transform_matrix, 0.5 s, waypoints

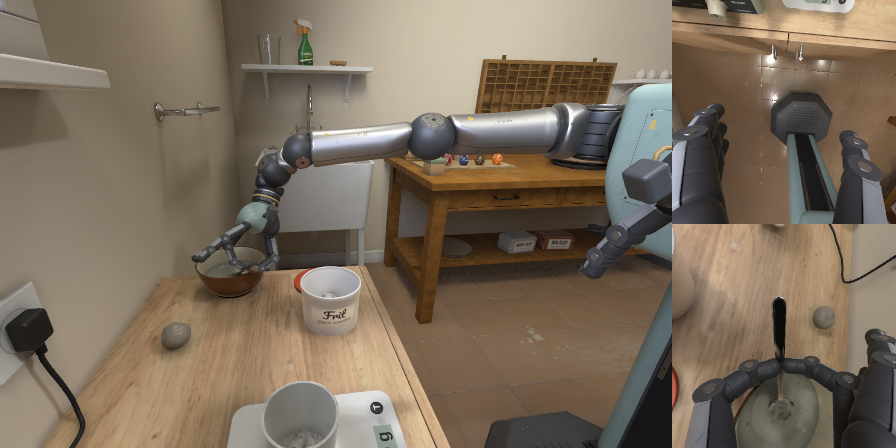R 822 -225 84, 29 56 -78, 85 22 48, 1, tips 0 -13 128, 23 92 137, 0 6 130, -23 94 137. L 393 181 249, 0 0 -100, 0 -100 0, 126, tips 0 76 145, 23 -74 147, 0 -74 147, -23 -74 147. Camera 717 367 413, -13 -92 -36, -99 14 1
right matrix: -0.435 0.852 0.291 0.822 0.802 0.220 0.555 -0.225 0.409 0.475 -0.779 0.084; gripper: 0.001; thumb: 0.000 -0.013 0.128; index: 0.023 0.092 0.137; middle: 0.000 0.006 0.130; ring: -0.023 0.094 0.137
left matrix: 1.000 0.000 -0.002 0.393 0.000 -1.000 -0.001 0.181 -0.002 0.001 -1.000 0.249; gripper: 0.126; thumb: 0.000 0.076 0.145; index: 0.023 -0.074 0.147; middle: 0.000 -0.074 0.147; ring: -0.023 -0.074 0.147

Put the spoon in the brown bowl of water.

right matrix: -0.435 0.851 0.294 0.822 0.804 0.220 0.552 -0.225 0.406 0.477 -0.780 0.083; gripper: 0.000; thumb: 0.000 -0.011 0.126; middle: 0.000 0.005 0.130; ring: -0.023 0.097 0.134
left matrix: 1.000 -0.001 -0.003 0.393 -0.001 -1.000 -0.002 0.181 -0.003 0.002 -1.000 0.249
